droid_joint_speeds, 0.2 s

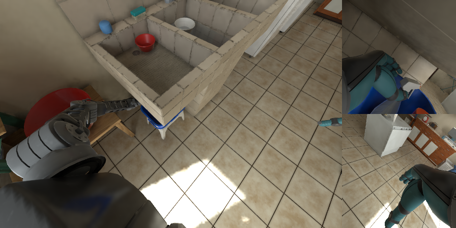R joints 128 31 -116 87 -90 102 -64, 591 -234 998, 3 5 -100, 34 -94 -4, 96, tips 15 -12 123, 21 106 124, 4 106 125, -13 107 122. L joints 3 52 -45 53 36 54 94, 469 464 517, 58 -78 -23, -81 -55 -21, 46, tips 15 -16 125, 23 -77 126, 6 -77 126, -10 -41 67. Torso joints 152. Base. Head 45 66. Camera 202 42 1293, 29 29 -91, 71 -70 0

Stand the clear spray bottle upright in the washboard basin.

[0.00, 0.00, 0.00, 0.01, 0.00, 0.00, 0.00, 0.00, 0.000, 0.000, 0.000, 0.000, 0.000, 0.000, 0.000, 0.000, 0.000, 0.000, 0.000, 0.000, 0.21, -0.12, -0.06, 0.00, 0.00, -0.46, 0.15, 0.52, 0.000, 0.000, 0.000, 0.000, 0.000, 0.000, 0.000, 0.000, 0.000, 0.000, 0.000, 0.000, 0.000, 0.000, 0.000, 0.00, 0.00, 0.00]
